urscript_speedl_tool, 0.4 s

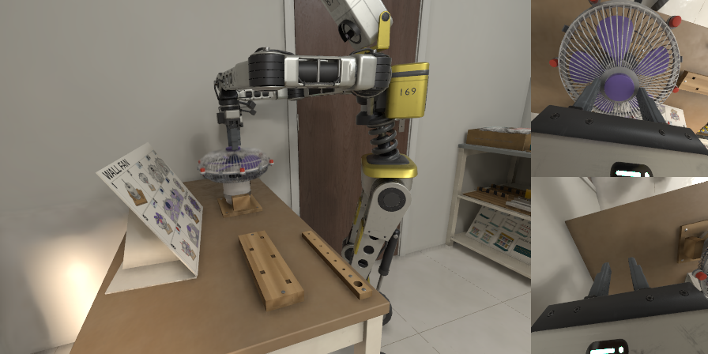R -141 175 1211, 1 100 0, 29 0 -96, 32. L -124 139 913, 0 100 0, 29 0 -96, 64. Base. Camera 371, -2 28 96, 100 6 0

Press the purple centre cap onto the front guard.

speedl(in_tool([0.000, 0.000, 0.000, 0.00, 0.00, 0.00]), a=5) # right
rq_move(180) # right
speedl(in_tool([0.014, 0.067, -0.126, 0.00, 0.00, 0.00]), a=5) # left
rq_move(42) # left
set_base([0.000, 0.000, 0.000])
